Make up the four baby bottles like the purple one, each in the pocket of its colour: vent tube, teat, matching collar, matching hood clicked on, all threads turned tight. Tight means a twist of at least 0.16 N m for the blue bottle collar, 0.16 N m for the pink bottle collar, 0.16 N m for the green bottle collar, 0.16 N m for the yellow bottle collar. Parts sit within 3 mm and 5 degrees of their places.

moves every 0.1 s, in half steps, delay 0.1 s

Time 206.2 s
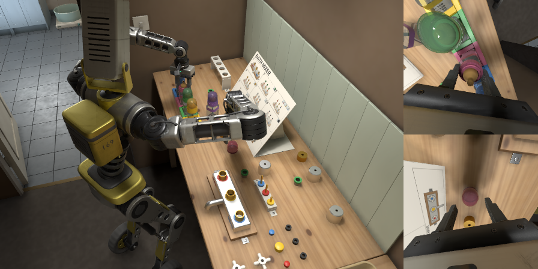C544 R524751504500600500418500443064e531669437 L468741583500600500420500560049e398669588

L500502500500614502500
L500500500500614502500
L498500500500614500500e498508502
L498500500500612500500
L498500500500612500500
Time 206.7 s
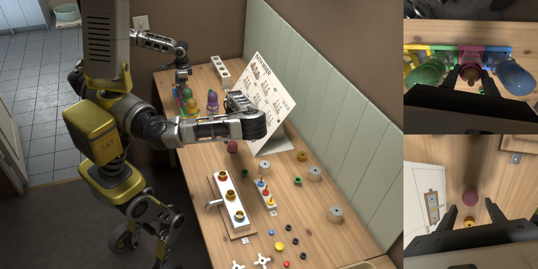C544 R524751504500600500418500443064e531669437 L468741583501600500514500599049e398671588

L500500502500614502500e500506500
L500500502500614502500
L500500500502614500500
L498500500502614498500e498506502
L498502500500614500500
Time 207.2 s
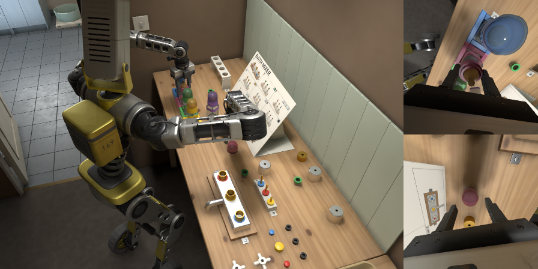C544 R524751504500600500418500443064e531670437 L468741583500600500593500536049e397674589

L500502502500612500500e502500500
L500500500500612500500
L500500500502614500500
L500500500502616500500
L500500502500616500500e498502500
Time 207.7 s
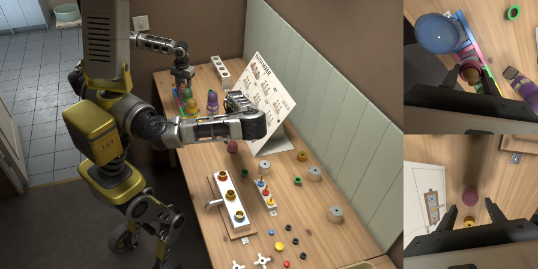C544 R524751504500600500418500443064e531669437 L468741583500600500578500438050e397676589

L500502500500592500500
L500502500500546500500
hold
hold
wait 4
L498502500500548500500
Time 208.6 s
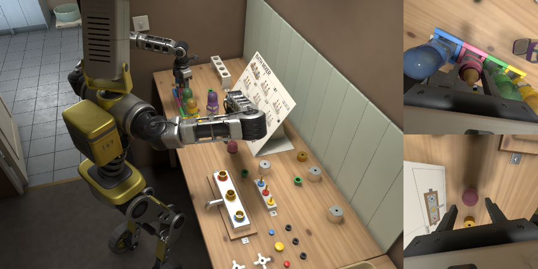C544 R524751504500600500418500443064e531669437 L468741583500600500548500412049e397675589

L498502500500584500500
L498500500500564500500
hold
hold
hold
